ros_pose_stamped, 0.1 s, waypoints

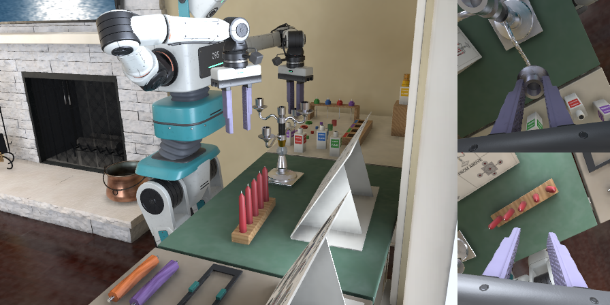R 340 -241 1080, 0 0 -100, -57 -82 0, 44. L 341 240 1004, 1 0 -100, -93 37 0, 28. Base. Camera 857 -1291 1426, -44 83 -34, 89 45 -5
right_pose: {position: {x: 0.3398, y: -0.2411, z: 1.0802}, orientation: {x: 0.955, y: -0.298, z: 0.000, w: 0.001}}
right_gripper: {position: 0.0437}
left_pose: {position: {x: 0.3408, y: 0.2400, z: 1.0041}, orientation: {x: -0.559, y: 0.829, z: -0.001, w: 0.003}}
left_gripper: {position: 0.0276}
base: {forward: 0.0000, left: 0.0000, turn_left: 0.000}

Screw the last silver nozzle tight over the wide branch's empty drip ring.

right_pose: {position: {x: 0.3398, y: -0.2414, z: 1.0804}, orientation: {x: 0.954, y: -0.298, z: -0.002, w: 0.001}}
left_pose: {position: {x: 0.3408, y: 0.2383, z: 1.0044}, orientation: {x: -0.247, y: 0.969, z: -0.001, w: 0.002}}
left_gripper: {position: 0.0168}
base: {forward: -0.0002, left: 0.0000, turn_left: 0.000}
